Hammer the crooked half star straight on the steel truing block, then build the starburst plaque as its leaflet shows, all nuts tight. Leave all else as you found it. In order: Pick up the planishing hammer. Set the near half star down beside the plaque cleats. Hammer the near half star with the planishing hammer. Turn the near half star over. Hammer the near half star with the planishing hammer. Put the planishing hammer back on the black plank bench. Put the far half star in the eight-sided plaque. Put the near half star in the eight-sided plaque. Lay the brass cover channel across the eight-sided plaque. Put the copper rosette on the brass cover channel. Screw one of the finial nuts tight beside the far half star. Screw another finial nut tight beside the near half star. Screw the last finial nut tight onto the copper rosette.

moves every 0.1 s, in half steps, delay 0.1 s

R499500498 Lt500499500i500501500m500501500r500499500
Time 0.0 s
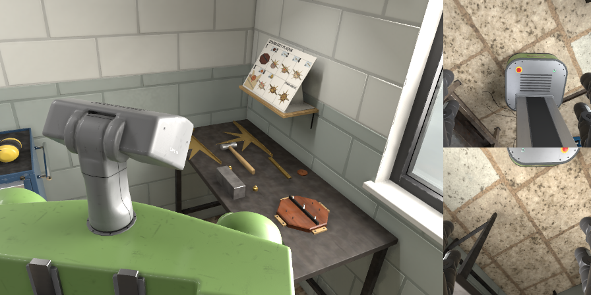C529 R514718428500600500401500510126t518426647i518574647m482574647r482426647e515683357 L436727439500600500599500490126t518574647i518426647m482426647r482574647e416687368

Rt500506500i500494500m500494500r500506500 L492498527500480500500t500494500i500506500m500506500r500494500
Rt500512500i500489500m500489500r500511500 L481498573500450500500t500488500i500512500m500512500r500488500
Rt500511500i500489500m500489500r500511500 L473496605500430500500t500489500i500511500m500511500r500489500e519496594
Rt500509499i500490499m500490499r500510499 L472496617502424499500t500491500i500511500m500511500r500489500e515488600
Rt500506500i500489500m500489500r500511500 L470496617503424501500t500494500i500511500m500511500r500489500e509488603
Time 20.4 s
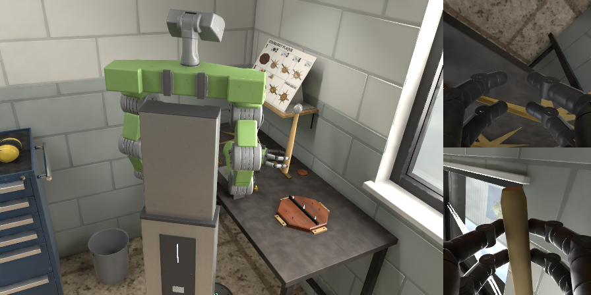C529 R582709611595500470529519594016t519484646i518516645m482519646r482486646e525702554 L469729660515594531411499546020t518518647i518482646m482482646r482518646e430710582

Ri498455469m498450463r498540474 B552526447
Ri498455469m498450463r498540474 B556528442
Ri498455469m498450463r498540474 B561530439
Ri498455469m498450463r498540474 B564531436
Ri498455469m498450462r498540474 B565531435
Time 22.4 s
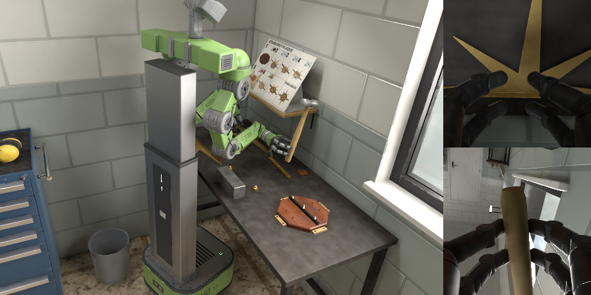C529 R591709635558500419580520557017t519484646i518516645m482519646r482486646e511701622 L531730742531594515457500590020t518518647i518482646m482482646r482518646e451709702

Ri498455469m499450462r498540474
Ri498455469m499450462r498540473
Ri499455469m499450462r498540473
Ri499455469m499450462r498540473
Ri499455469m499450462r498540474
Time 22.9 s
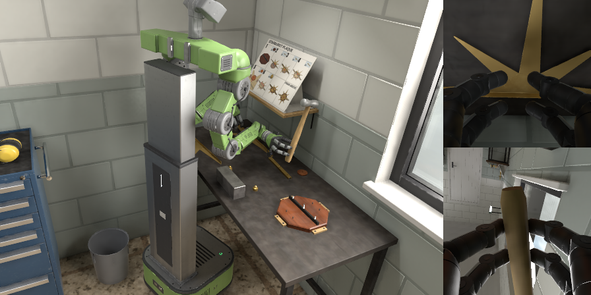C529 R591709635558500419580520557017t519484646i518516645m482519646r482486646e511702622 L531730742531594515457499590020t518518647i518482646m482482646r482518646e452709702

Ri499455469m499450462r498540474
Ri499455469m499450462r498540473 L500500500
Ri499455469m499450462r498540473 L532514504503500492500
Ri499455470m499450462r499540474 L571528504508500483500
Ri499455470m499450462r499540474 L597538502512500477500
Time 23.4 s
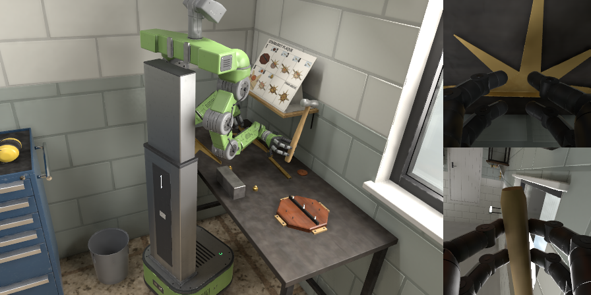C529 R591709635558500419580520557017t519484646i518516645m482519646r482486646e511701622 L533731742532593516457499590020t518518647i518482646m482482646r482518646e452710702

Ri499455470m499450462r499540474 L603538502512500473500
Ri499455470m499450462r499540474 L603538502512500473500
Ri499455470m499450462r499540474 L599538503512500473500
Ri499455470m499450462r499540474 L587534506509500476500
Ri499455470m499450462r499540474 L573526508507500482500
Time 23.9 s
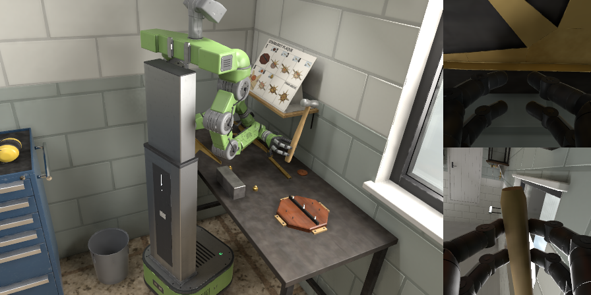C529 R591709635558500419580520557017t519484646i518516645m482519646r482486646e511701622 L560741743550583526456498590020t518518647i518482646m482482646r482518646e459712704

Ri499455470m499450462r499540474 L549522507503500488500
Ri499455470m499450462r499540474 L525522507
Ri499455470m499450462r499540474 L506524504501500497500
Ri499455470m499450462r499540474 L498526501
Ri499455470m499450462r499540474 L487520495499504503500
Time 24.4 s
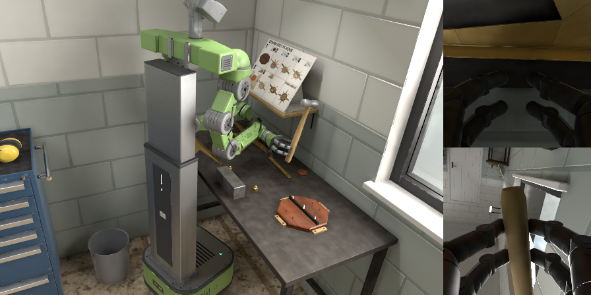C529 R591709635558500419580520557017t519484646i518516645m482519646r482486646e511701622 L572748745556578528456499590020t518518647i518482646m482482646r482518646e464711705

Ri499455470m499450462r499540474 L474508489496508506500
L465500484495510509500
L462502483496510511500
L459502481495512513500
L452502479494516518500
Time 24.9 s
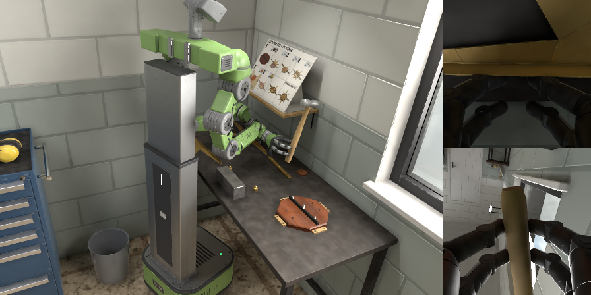C529 R591709635558500419580520557017t519484646i518516645m482519646r482486646e511701622 L568751743554581523461499592020t518518647i518482646m482482646r482518646e461712704

L444502481493520520500
L439500480492520523500
L438502481493522525500
L438502483495522524500
L437502486496522526500
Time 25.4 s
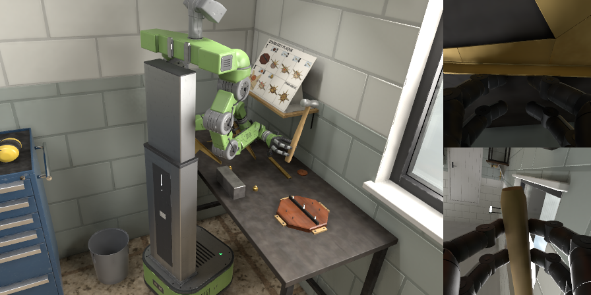C529 R591709635558500419580520557017t519484646i518516645m482519646r482486646e511701622 L553752737540591510478499598020t518518647i518482646m482482646r482518646e457712704

L438500487498522525500
L440500491498520525500
L443502494499520522500
L448502496498518520500
L455502495499516518500
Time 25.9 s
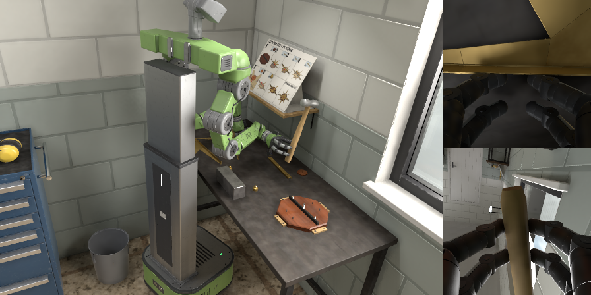C529 R591709635558500419580520557017t519484646i518516645m482519646r482486646e511701622 L537752733521598502498499600020t518518647i518482646m482482646r482518646e455711703

L466490497502510514500i500500501
L480474500501506508500
L490464502500494504500
L493464505497478503500i500501500
L491474508497454503500
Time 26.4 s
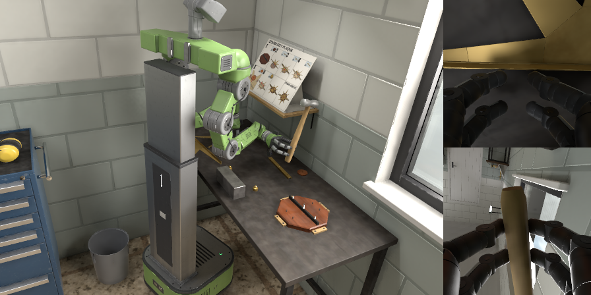C529 R591709635558500419580520557017t519484646i518516645m482519646r482486646e511701622 L529749733512599500506499600021t518518647i518481647m482482646r482518646e455710703

L486486513495434504500i500500499
L483494516495422504500
L483494516494420502500
L483494516494420502500
L483494516495420504500
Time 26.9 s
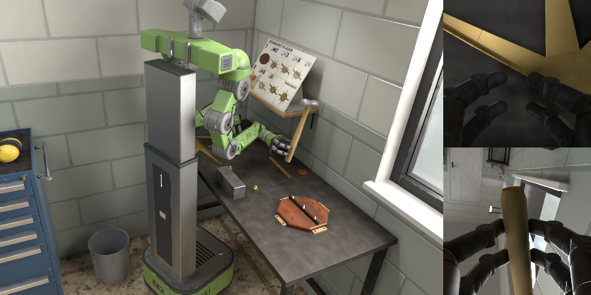C529 R591709635558500419580520557017t519484646i518516645m482519646r482486646e511701622 L526745736508600502449502586020t518518647i518482646m482482646r482518646e456710704

L483494516495420504500
L483496516494422502500
L481496517494422502500
L483494516497422503500
L488496512499446503500
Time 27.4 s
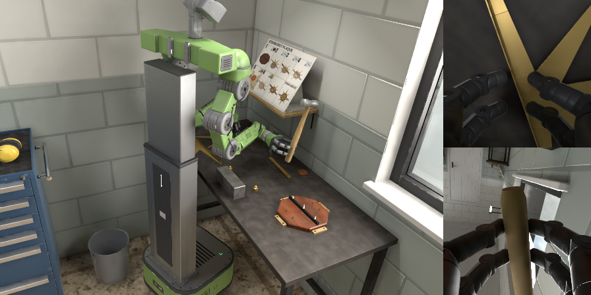C529 R591709635558500419580520557017t519484646i518516645m482519646r482486646e511701622 L522743741504600501405503531020t518518647i518482646m482482646r482518646e457710706

L493498505
hold
L497498499500500500500
hold
L497500499
L504514489
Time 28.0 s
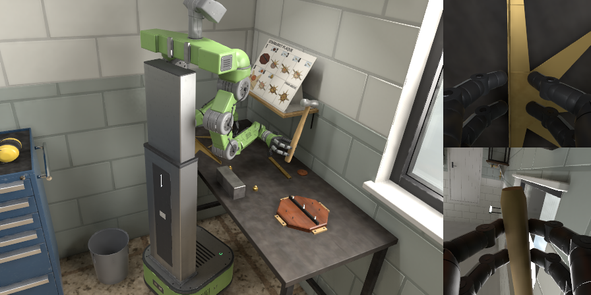C529 R591709635558500419580520557017t519484646i518516645m482519646r482486646e511701622 L521743742502600501400502507020t518518647i518482646m482482646r482518646e458710706

L513530479499498498500
L514538481
L508534488
L502522495499500498500
hold
